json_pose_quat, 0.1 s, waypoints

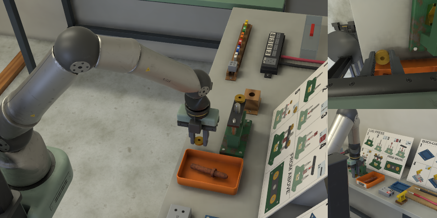R 257 -457 41, 0 0 -100, 1 -100 0, 27. Base. Camera -672 -725 1132, 66 26 -70, 29 -95 -8
{"arm": {"position": [0.257, -0.457, 0.041], "rotation": [0.002, 1.000, 0.005, 0.000], "gripper": 0.027}, "base": [0.000, 0.000, 0.000]}

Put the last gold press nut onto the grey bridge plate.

{"arm": {"position": [0.261, -0.470, 0.117], "rotation": [-0.001, 0.969, 0.248, 0.000], "gripper": 0.017}}
